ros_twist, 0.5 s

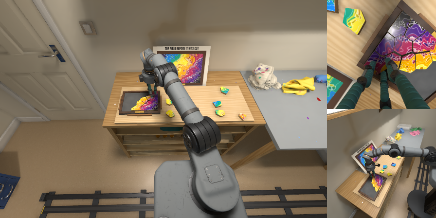R 685 230 62, -1 -1 -100, -98 20 0, 32. Base. Camera 12 167 813, 58 -2 -82, -3 -100 0

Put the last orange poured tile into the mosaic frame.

twist: {linear: {x: 0.000, y: 0.000, z: 0.000}, angular: {x: 0.00, y: 0.00, z: 0.00}}
gripper: {position: 0.053}
cmd_vel: {linear: {x: 0.000, y: 0.000}, angular: {z: 0.000}}
